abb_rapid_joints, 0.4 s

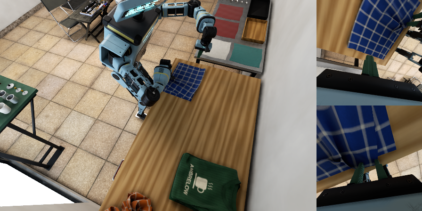R joints 91 30 -97 127 63 -88 114, 312 -82 814, 1 0 -100, -25 -97 -1, 32. L joints 114 29 -88 89 100 -95 -19, 505 127 976, -17 -4 -98, -97 -17 18, 0. Torso joints 434. Base. Camera 622 -848 1852, -24 45 -86, 92 38 -5
T_ROB_R: MoveAbsJ [90.9,29.5,-97.0,127.2,62.9,-87.7,113.7], vmax, fine, tool0;
T_ROB_R: g_MoveTo 32.2;
T_ROB_L: MoveAbsJ [114.1,28.7,-88.5,88.8,100.2,-94.8,-19.2], vmax, fine, tool0;
T_ROB_L: g_MoveTo 0.0;
Set_torso [433.6];
Set_base [0.0,0.0,0.0];

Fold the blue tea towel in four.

T_ROB_R: MoveAbsJ [90.7,29.5,-97.4,126.9,62.6,-87.7,113.6], vmax, fine, tool0;
T_ROB_R: g_MoveTo 20.6;
T_ROB_L: MoveAbsJ [114.2,28.6,-88.5,88.7,100.2,-94.9,-19.2], vmax, fine, tool0;
Set_base [-0.1,-0.1,0.0];
